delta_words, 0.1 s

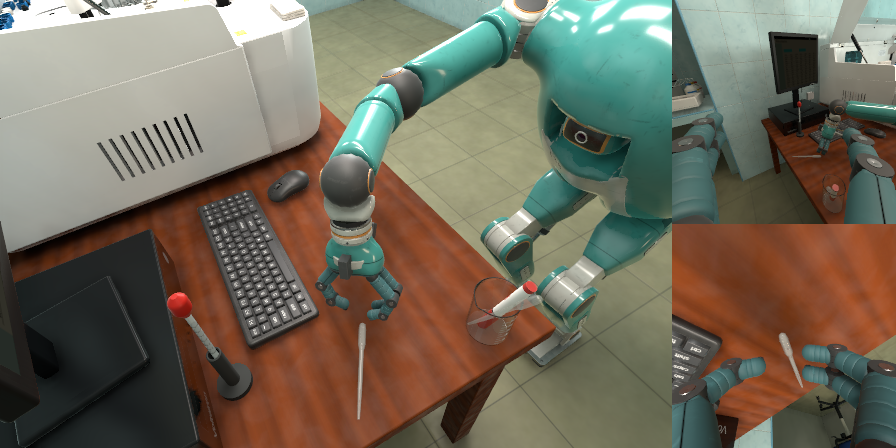R -19 558 323, 0 96 -29, 94 -10 -32, 35, tips 0 -26 129, 12 25 131, -12 25 130. L 346 207 187, -100 7 -5, -4 16 99, 126, tips 0 75 145, 12 -74 147, -12 -74 147. Camera 611, -8 73 68, 99 10 0

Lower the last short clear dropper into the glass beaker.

R right 2 down 13 near 7 tipaway 0t500500500i500500499m500500500 L right 0
